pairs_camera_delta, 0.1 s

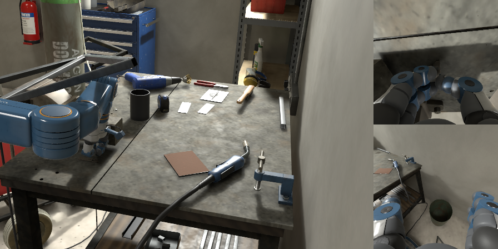R -290 110 532, 84 31 45, 32 40 -86, 115, tips 0 -72 116, 15 70 117, -15 70 117. L -289 81 1233, -24 85 47, -27 41 -87, 0, tips 0 11 107, 15 -8 111, -15 -8 110. Camera 624, 5 -91 -40

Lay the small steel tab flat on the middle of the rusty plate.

R: position x=+0 y=+0 z=+0 | L: position x=-2 y=+2 z=+2 rotation rx=-0.4 ry=+0.3 rz=-1.3 grip=+10 thumb thumb_x=+0 thumb_y=+8 thumb_z=+0 index index_x=+0 index_y=-10 index_z=-1 middle middle_x=+0 middle_y=-9 middle_z=-1
